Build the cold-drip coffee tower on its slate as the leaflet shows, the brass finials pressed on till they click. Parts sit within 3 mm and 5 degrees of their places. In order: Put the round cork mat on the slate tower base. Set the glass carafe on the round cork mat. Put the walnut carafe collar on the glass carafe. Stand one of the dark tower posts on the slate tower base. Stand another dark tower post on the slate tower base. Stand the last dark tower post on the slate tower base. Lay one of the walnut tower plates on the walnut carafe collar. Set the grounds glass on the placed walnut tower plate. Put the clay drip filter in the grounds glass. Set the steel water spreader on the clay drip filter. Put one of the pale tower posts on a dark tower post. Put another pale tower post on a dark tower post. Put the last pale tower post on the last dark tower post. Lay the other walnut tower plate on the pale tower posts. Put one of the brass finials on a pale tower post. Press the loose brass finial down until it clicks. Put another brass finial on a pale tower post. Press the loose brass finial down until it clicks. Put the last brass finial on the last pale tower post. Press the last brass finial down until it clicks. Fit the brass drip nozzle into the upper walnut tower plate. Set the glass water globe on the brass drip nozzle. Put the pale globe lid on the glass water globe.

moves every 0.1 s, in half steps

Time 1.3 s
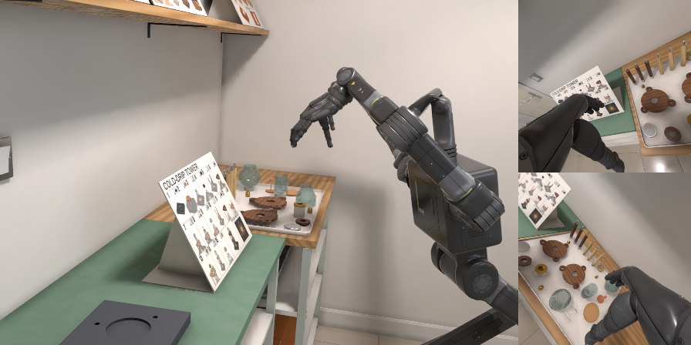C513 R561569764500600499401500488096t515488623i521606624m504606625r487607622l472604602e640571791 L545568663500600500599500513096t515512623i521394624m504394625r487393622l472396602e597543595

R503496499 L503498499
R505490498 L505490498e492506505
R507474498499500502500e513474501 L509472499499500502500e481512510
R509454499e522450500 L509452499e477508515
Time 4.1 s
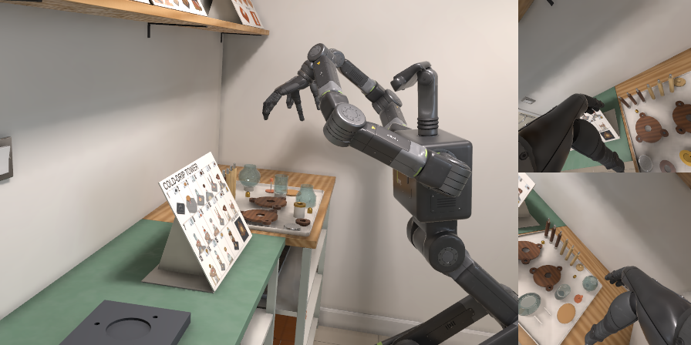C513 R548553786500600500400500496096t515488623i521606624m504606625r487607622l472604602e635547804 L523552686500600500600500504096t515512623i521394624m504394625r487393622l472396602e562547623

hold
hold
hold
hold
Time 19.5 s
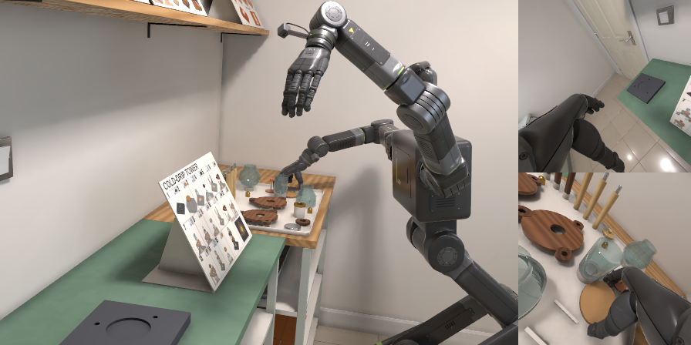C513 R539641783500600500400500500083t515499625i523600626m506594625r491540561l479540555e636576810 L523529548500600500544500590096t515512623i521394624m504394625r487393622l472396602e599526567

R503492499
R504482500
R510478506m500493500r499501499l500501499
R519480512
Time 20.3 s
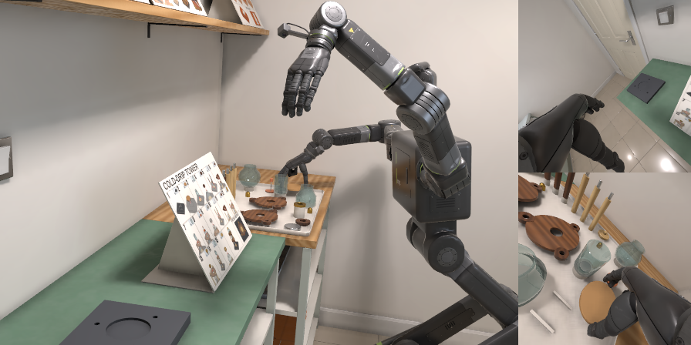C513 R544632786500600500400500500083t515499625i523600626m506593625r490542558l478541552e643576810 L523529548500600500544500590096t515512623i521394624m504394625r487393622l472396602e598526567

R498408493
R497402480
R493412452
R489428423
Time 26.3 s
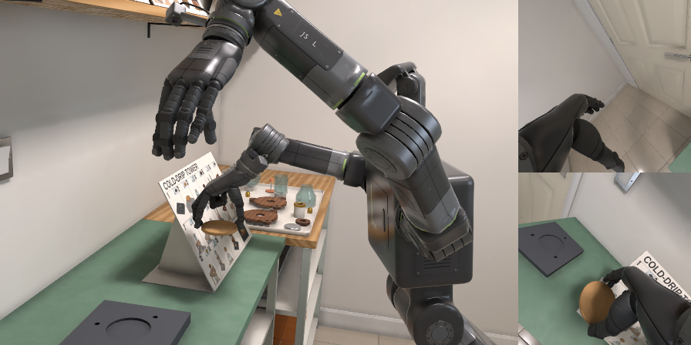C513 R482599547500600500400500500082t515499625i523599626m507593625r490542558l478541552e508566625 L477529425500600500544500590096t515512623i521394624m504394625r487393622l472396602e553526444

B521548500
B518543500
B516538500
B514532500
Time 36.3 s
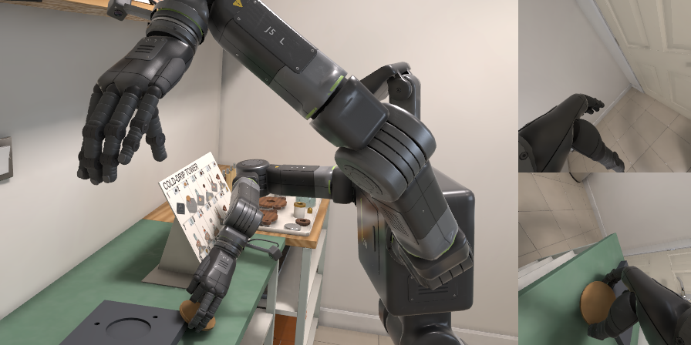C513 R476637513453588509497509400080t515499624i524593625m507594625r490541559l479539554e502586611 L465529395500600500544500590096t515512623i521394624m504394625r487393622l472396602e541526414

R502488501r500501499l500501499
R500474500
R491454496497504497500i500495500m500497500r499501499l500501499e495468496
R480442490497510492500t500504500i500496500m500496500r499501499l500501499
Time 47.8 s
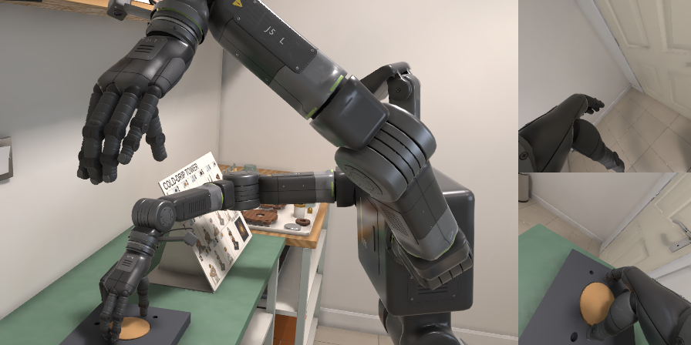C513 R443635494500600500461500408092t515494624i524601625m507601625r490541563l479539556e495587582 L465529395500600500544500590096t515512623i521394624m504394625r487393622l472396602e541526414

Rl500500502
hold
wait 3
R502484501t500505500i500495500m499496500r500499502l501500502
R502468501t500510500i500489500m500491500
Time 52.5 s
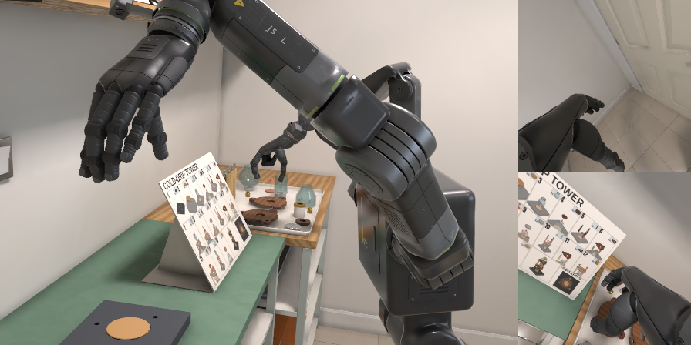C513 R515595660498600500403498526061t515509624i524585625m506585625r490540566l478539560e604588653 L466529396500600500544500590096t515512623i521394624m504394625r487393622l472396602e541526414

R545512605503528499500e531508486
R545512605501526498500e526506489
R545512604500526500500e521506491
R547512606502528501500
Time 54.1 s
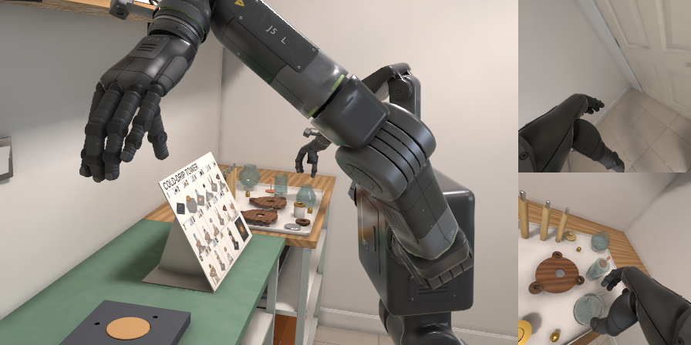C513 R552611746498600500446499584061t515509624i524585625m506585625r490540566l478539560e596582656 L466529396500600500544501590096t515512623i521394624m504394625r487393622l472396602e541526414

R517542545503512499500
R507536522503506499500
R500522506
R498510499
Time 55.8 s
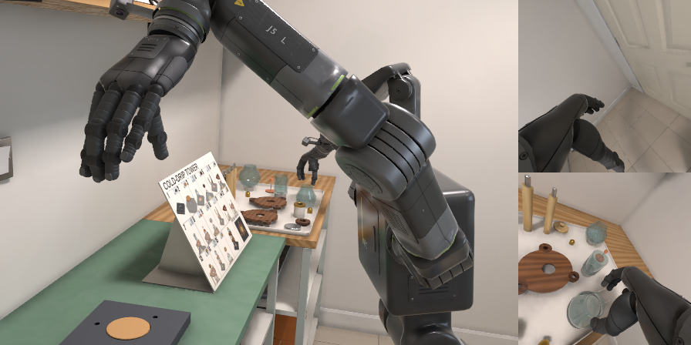C513 R554618750499600501450498587061t515509624i524585625m506585625r490540566l478539560e591582657 L466529396500600500544501590096t515512623i521394624m504394625r487393622l472396602e541526414

hold
R499498497
hold
R499500497
R501510498502500501500
R501520498
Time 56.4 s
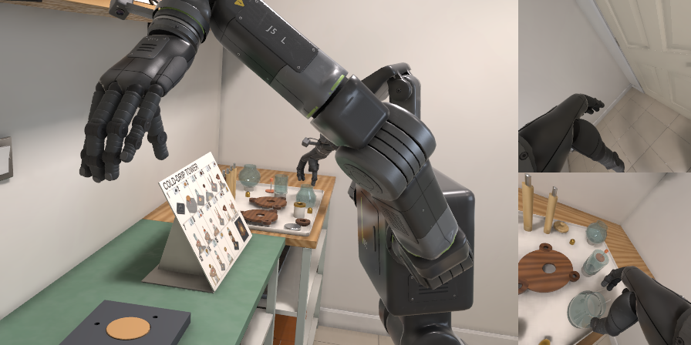C513 R554619750499600501450498587061t515509624i524585625m506585625r490540566l478539560e592583657 L466529396500600500544501590096t515512623i521394624m504394625r487393622l472396602e541526414

R501526498
R499522497t500504500i500495500m500496500
R499514497t500505500i500494500m500495500
R499506497t500505500i500495500m500495500
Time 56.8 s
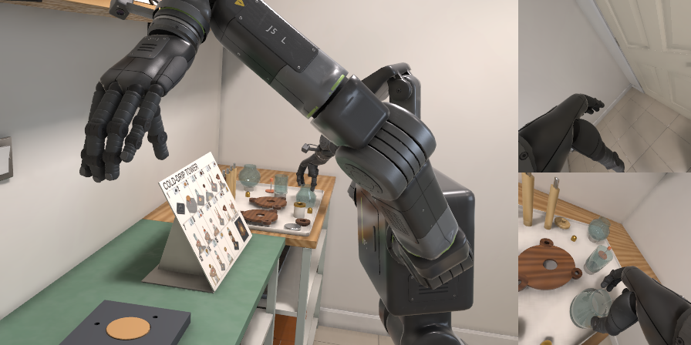C513 R553624750498600502450498587054t515512624i524581625m506582625r490540566l478539560e593585656 L466529396500600500544501590096t515512623i521394624m504394625r487393622l472396602e541526414

Rt500504500i500495500m500495500
Rt500499500i500495500m500495500
Ri500495500m500495500
Ri500495500m500495500
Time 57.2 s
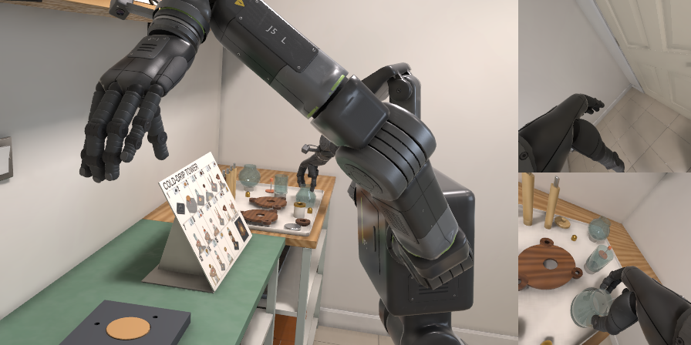C513 R553625750498600502450498587048t515513624i524575625m506575625r490540566l478539560e593585656 L466529396500600500544501590096t515512623i521394624m504394625r487393622l472396602e541526414

Ri500501500m500495500
Rm500495500
Rt500503500i500499500m500499500
Rt501511499i499494499m500497498r500500499l501500499
R501496498t501517498i499491499m500494498r500500497l501500497
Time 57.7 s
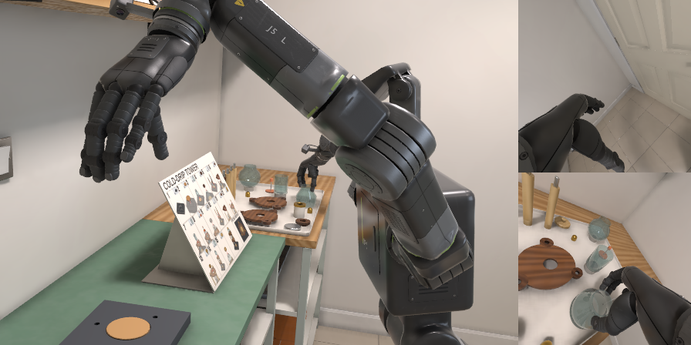C513 R553625750498600502450498587045t515513624i524573625m506572625r490540566l479539559e593585656 L466529396500600500544501590096t515512623i521394624m504394625r487393622l472396602e541526414

R501488498t501519497i499492498m500492497
R499474497i499490498m500490497r500500497l501500497
R493450484500498500500t501518497r500500497
R488428470501494498500l500500498e517494496
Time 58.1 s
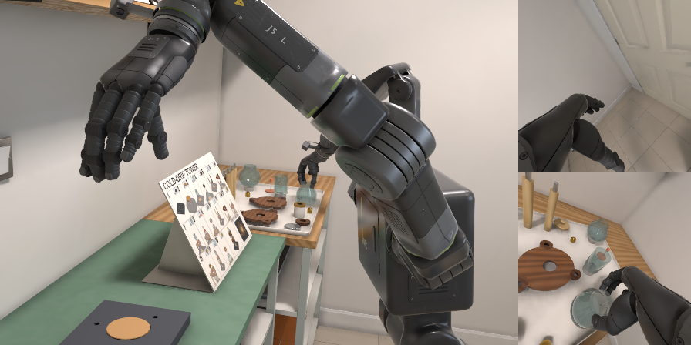C513 R553620749498600502450498586043t515514624i524573625m506572625r490540562l479539556e594584656 L466529396500600500544501590096t515512623i521394624m504394625r487393622l472396602e541526414

R479424443501490498500r500500497l500500498
R469434419500484500500
R463448402500480500500r500501497l500501498
R460458394497478501500
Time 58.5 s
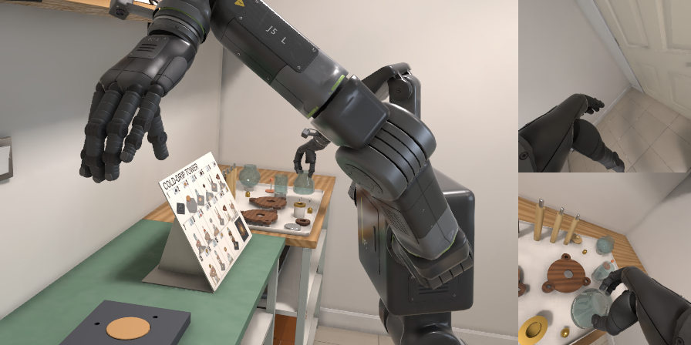C513 R548607735499600503441497581043t515514624i524572625m506572625r490540559l479540553e603585653 L466529396500600500544501590096t515512623i521394624m504394625r487393622l472396602e541526414

R459470392497478501500
R457478389497478501500r500501498l500501498e534518483
R456482386497478501500e527520485
R456482386498478499500
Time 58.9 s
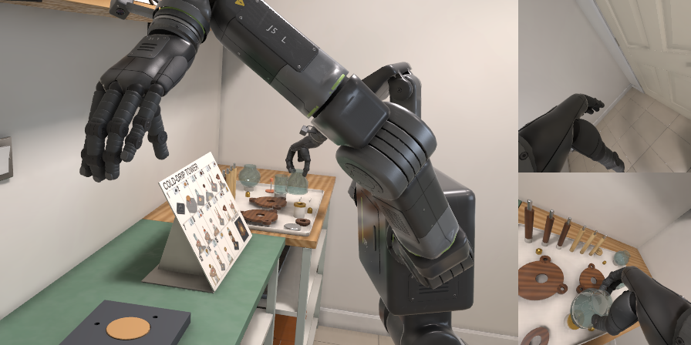C513 R540602713498600502430497571043t515514624i524572625m506572625r490541556l478541551e611588650 L466529396500600500544501590096t515512623i521394624m504394625r487393622l472396602e541526414

R456484386498476499500r499502499
R456484386497476501500
R458484387497476501500e503508497
R457484389498478499500e497506501
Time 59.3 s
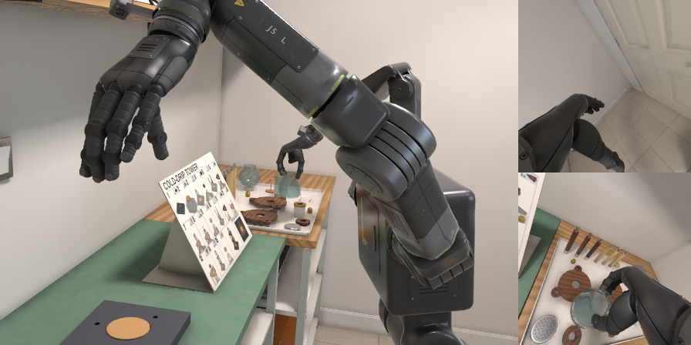C513 R531599691498600502419497559043t515514624i524572625m506572625r490543556l478541551e614589648 L466529396500600500544501590096t515512623i521394624m504394625r487393622l472396602e541526414

R456482388498478499500e487502506
R456482386497478501500e486498508
R456484386497476501500e481496510
R456482388497476501500e471490514
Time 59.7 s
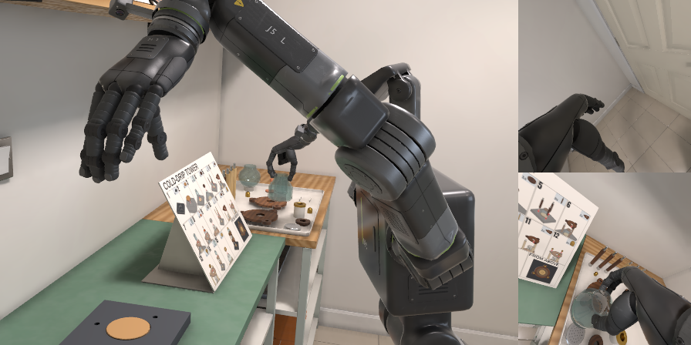C513 R522596668498600502411497546043t515514624i524572625m506572625r490543556l478541551e612589649 L466529396500600500544501590096t515512623i521394624m504394625r487393622l472396602e541526415

R457484389498478499500e465492519
R457482389498478499500e453486520
R459482390498478499500e451482522
R459484390498478499500e442480522
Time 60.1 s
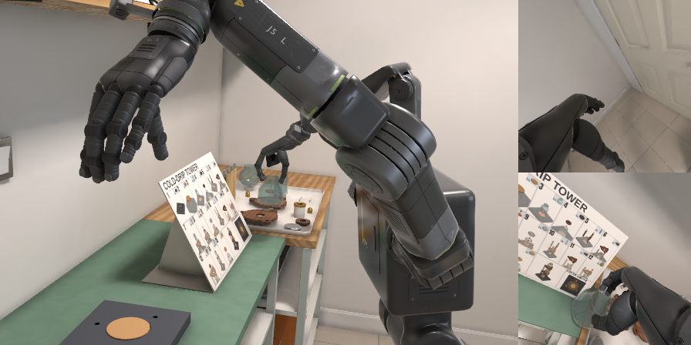C513 R514593646498600501405498532043t515514624i524572625m506572625r490543556l478541551e603586653 L466529396500600500544500590096t515512623i521394624m504394625r487393622l472396602e541526414

R457482389500478500500e431476523
R459484390500476500500e423474521
R459484390498476499500e414470516
R459482392497478501500e407468513
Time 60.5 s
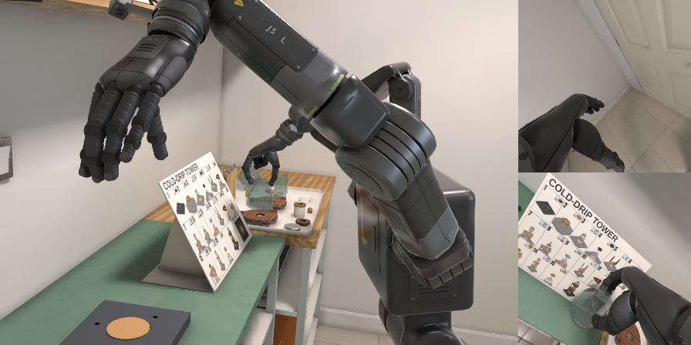C513 R505590623498600501401498516043t515514624i524572625m506572625r490543556l478541551e588581657 L466529396500600500544501590096t515512623i521394624m504394625r487393622l472396602e541526414

R459484392500478500500
R459480390500478500500
R461484390500478500500t500518498i499491499m499491498
R461484390499478502500
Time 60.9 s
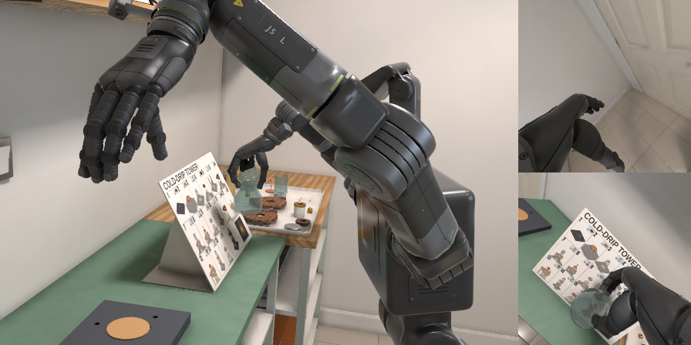C513 R496587601498600501400498500043t515514624i524572625m506572625r490543556l478541551e565573658 L466529396500600500544500590096t515512623i521394624m504394625r487393622l472396602e541526414

R460482392497478501500
R460482392498478499500
R460482392500478500500e394464452
R461482390499478502500e401462444
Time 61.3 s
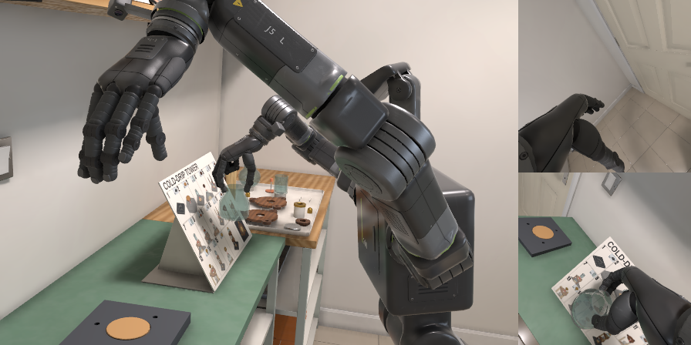C513 R488585578499600500401499485043t514514625i524572626m506571625r490543556l478541551e542566650 L465529396500600500544500590096t515512623i521394624m504394625r487393622l472396602e541526414

R459482392499478502500e406466440
R459484392499478502500e408472432
R457484395499478502500e416474429
R455482395499478502500
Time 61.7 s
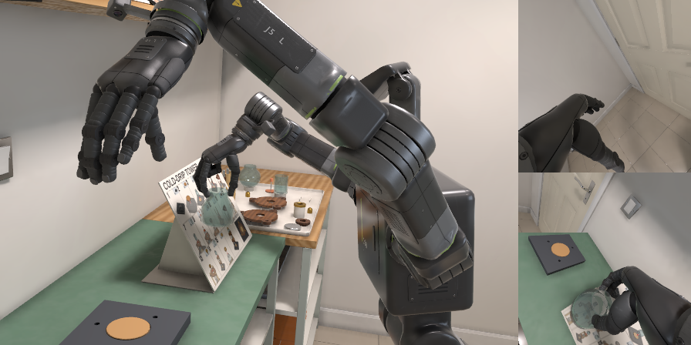C513 R479582556498600500405498469043t514514625i524572626m506571625r490543556l478541551e523560637 L465529395500600500544500590096t515512623i521394624m504394625r487393622l472396602e541526414

R453482396499478502500
R450482397499478502500
R449484399498478499500
R447484400498480499500e451484412
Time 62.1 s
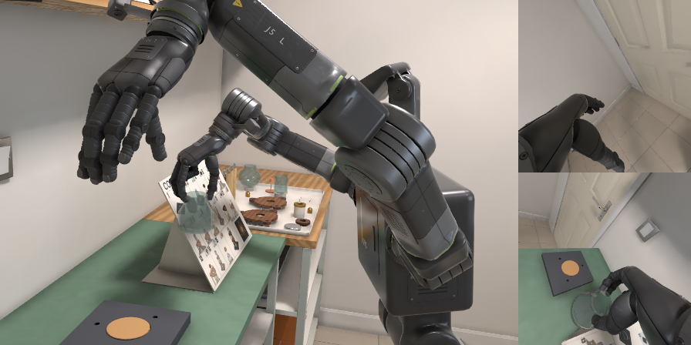C513 R468579534499600499411499455043t514514625i524572626m506571625r490543556l478541551e509557619 L465529395500600500544500590096t515512623i521394624m504394625r487393622l472396602e541526414

R445482404499480502500
R442482407499478504500
R438486405499478502500
R438492407499478502500
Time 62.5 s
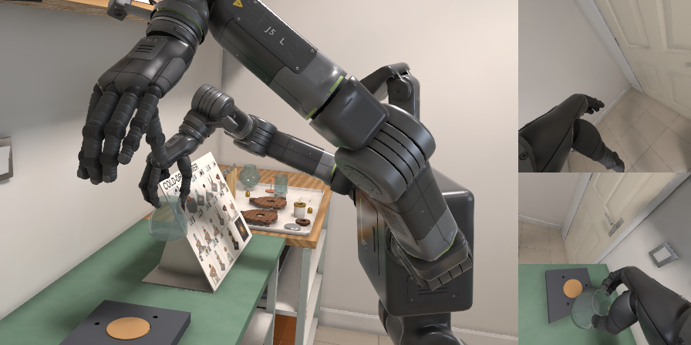C513 R456576514499600499419499442043t514514625i524572626m506571625r490543556l478541551e500554599 L465529395500600500544500590096t515512623i521394624m504394625r487393622l472396602e541526414

R441506410499480502500
R443524415497480503500
R456552438497484503500e486528437
R471578463499490502500
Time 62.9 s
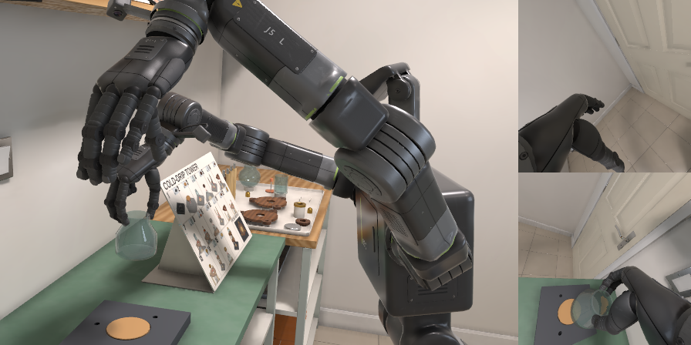C513 R444582496499600499428499431043t514514625i524572626m506571625r490543556l478541551e496558581 L465529395500600500544500590096t515512623i521394624m504394625r487393622l472396602e541526414

R488598487499496502500
R496612499
R500608504
R503598503e495550513
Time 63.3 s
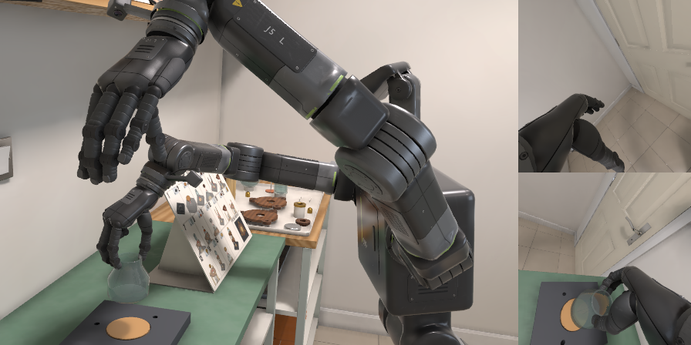C513 R442603494499600499429498430043t514514625i524572626m506571625r490543556l478541551e494570582 L465529395500600500544500590096t515512623i521394624m504394625r487393622l472396602e541526414

R504572501e497534507
R501550503
R501526503
R503514503
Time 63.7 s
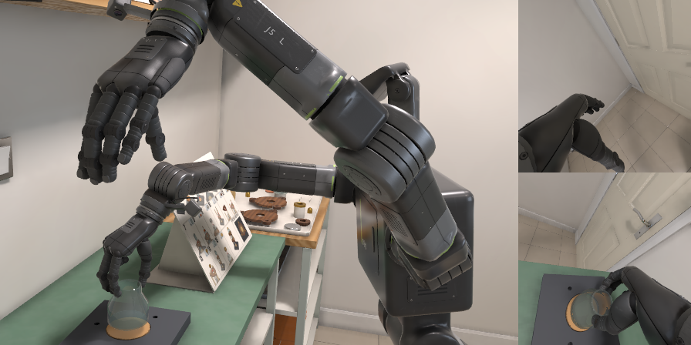C513 R442616494498600499429498430043t514514625i524572626m506571625r490543556l478541551e494575583 L465529395500600500544500590096t515512623i521394624m504394625r487393622l472396602e541526414

hold
hold
R501496503
hold
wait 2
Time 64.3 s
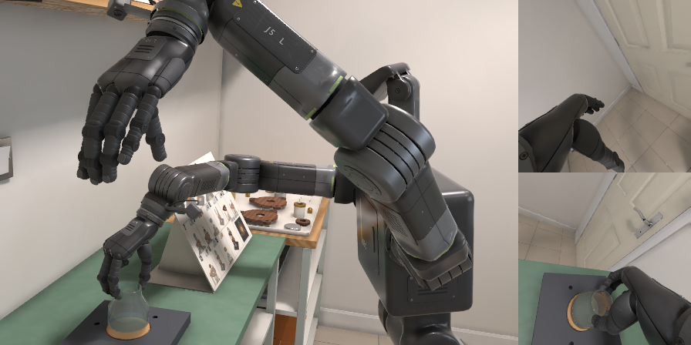C513 R442616494499600498429498430043t514514625i524572626m506571625r490543556l478541551e494576583 L465529395500600500544500590096t515512623i521394624m504394625r487393622l472396602e541526414

hold
R503496503
R504496506
hold
hold
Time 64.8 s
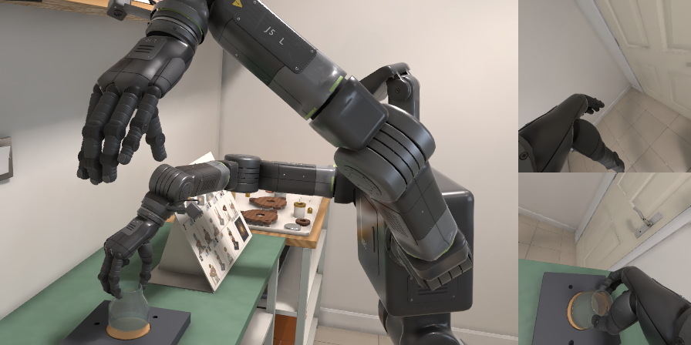C513 R443616494498600498429498430043t514514625i524572626m506571625r490543556l478541551e494576584 L465529395500600500544500590096t515512623i521394624m504394625r487393622l472396602e541526414

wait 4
R504498501
R502502501
R503504499498500499500
R501506498
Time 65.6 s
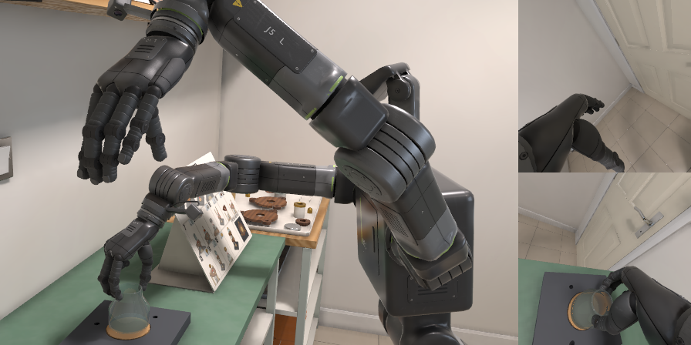C513 R443617494499600498429498430043t514514625i524572626m506571625r490543556l478541551e494577584 L465529395500600500544500590096t515512623i521394624m504394625r487393622l472396602e541526414

R502504501
R502504501
hold
hold
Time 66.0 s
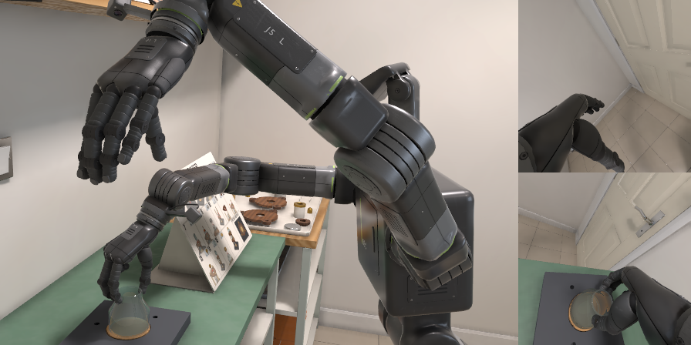C513 R443619494499600498429498430043t514514625i524572626m506571626r490543556l478541551e494577584 L465529395500600500544500590096t515512623i521394624m504394625r487393622l472396602e541526414

R501498503
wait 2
Rt501514498i499493498m501494498
R501496503t500505500i500498500m500498500
Rt500499500i500501500m500501500
Rt500499500i500501500m499501500
Rt500499500i500502500m500502500
Rt500498500i500502500m500502500
Rt500495500i500507500m500507500r500499501l500499501
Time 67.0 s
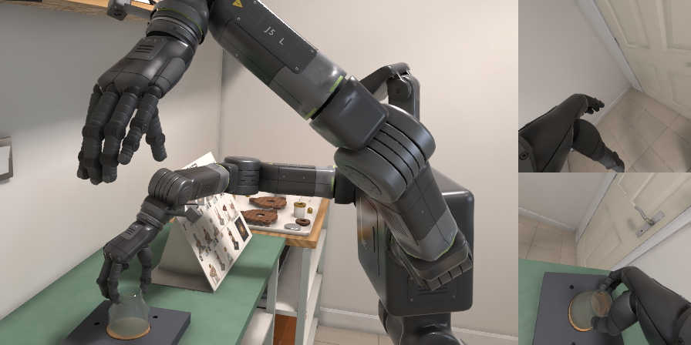C513 R442618494499600498429498430049t514511625i524575626m506575626r490543556l478541551e494577583 L465529395500600500544500590096t515512623i521394624m504394625r487393622l472396602e541526414

Rt500496500i500507500m500508500r500499502l501498503
R504486501t501500500r500498506l501498505
R504472501i500504500m501504500r500499504
R502446501t501499500i500505500m501505500
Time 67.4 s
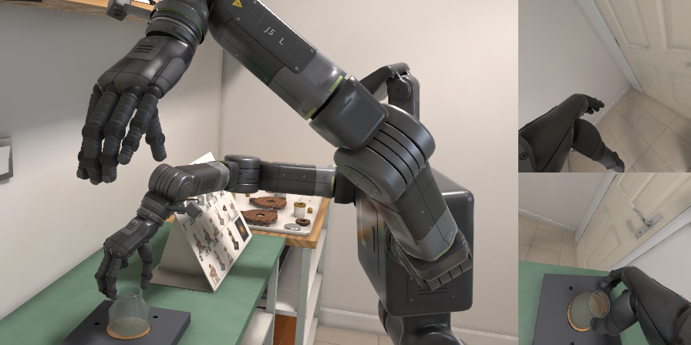C513 R443615494499600498429498430058t515509625i524583626m506583626r490541561l479539556e494576583 L465529395500600500544500590096t515512623i521394624m504394625r487393622l472396602e541526414

R501422503r500498503l500500502
R501398503r500498503e503444486
R503384503r500499503e507434483
R502378501l501500502
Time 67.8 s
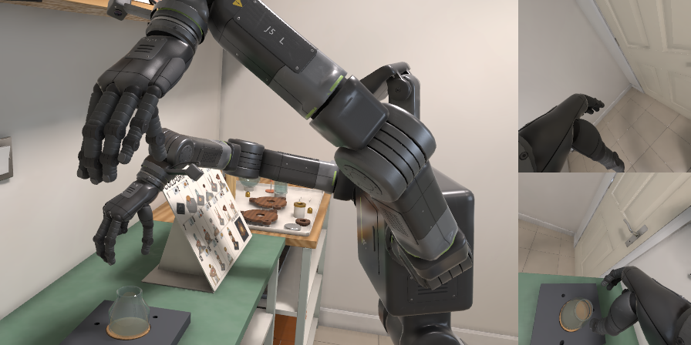C513 R442594494499600498429498430064t515507625i524586626m507586626r490539564l478539557e495566581 L465529395500600500544500590096t515512623i521394624m504394625r487393622l472396602e541526414

R504378501r500501502
R506390511500504500500
R512402524500508500500l500500501
R527430551500516500500
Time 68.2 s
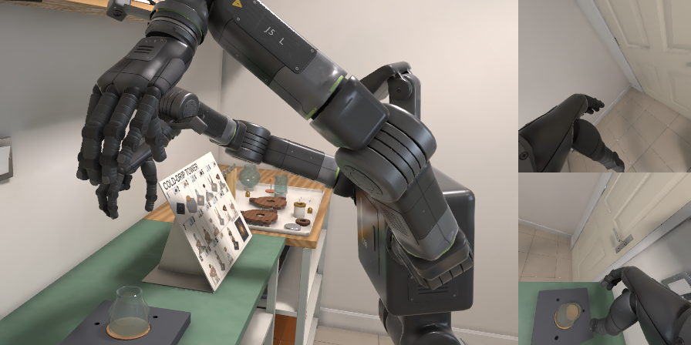C513 R444573496499600498426498432064t515507625i524586626m507586626r490540566l479539559e497555579 L465529395500600500544500590096t515512623i521394624m504394625r487393622l472396602e541526414

R543456581500524500500e515470577
R553486602500530500500e519482600
R557502608500534500500e524492604
R556518605501534498500e525504596
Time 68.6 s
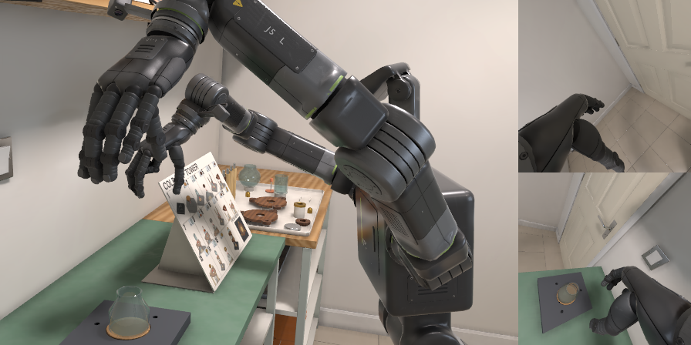C513 R454571516498600498414497450064t515507625i524586626m507586626r490540566l478539559e501551597 L465529396500600500544500590096t515512623i521394624m504394625r487393622l472396602e541526414

R556524603501534498500e532506594
R556530603501532498500
R556530603501532498500
R554530605501532498500
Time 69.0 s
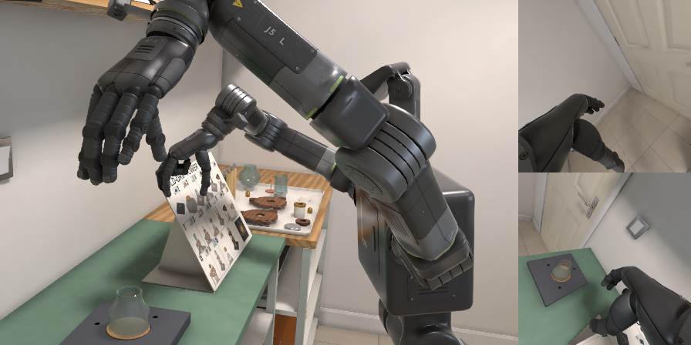C513 R465576537497600498404497471064t515507625i524586626m507586626r490540566l478539559e509553617 L465529395500600500544500590096t515512623i521394624m504394625r487393622l472396602e541526414

R556532605501534498500
R556532605501534498500e555516575
R556532603501532498500e563516576
R556530603501532498500
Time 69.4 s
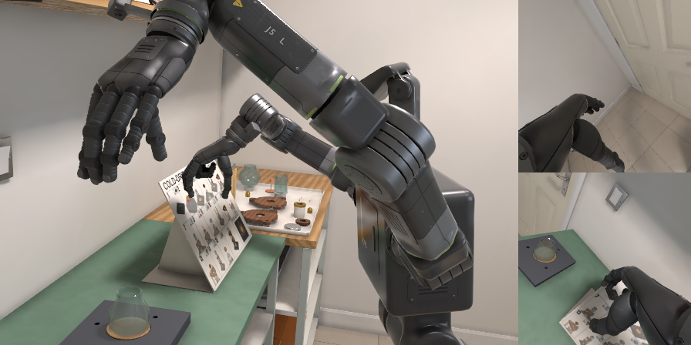C513 R476583558497600499400497494064t515507625i524586626m507586626r490540566l478539559e520557633 L465529395500600500544500590096t515512623i521394624m504394625r487393622l472396602e541526414

R556532603501534496500
R554530603501532498500
R556530603501532498500
R556530603501534498500
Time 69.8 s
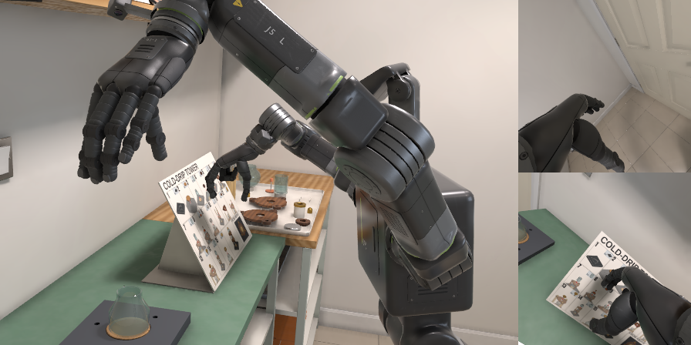C513 R488589579497600499402498517064t515507625i524586626m507586626r490540566l478539559e536563646 L466529396500600500544500590096t515512623i521394624m504394625r487393622l472396602e541526415

R555530601501534498500
R553530600501532498500
R554530603501532498500
R556528603501532498500
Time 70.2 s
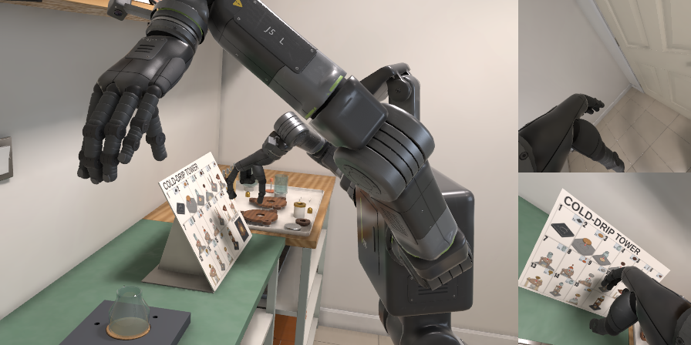C513 R499596601498600499408498540064t515507625i524586626m507586626r490540566l478539559e557571656 L465529396500600500544500590096t515512623i521394624m504394625r487393622l472396602e541526415

R555528601501532498500
R553528602501532498500
R551528601501534498500
R553528602502534501500e616540489 Le501500498
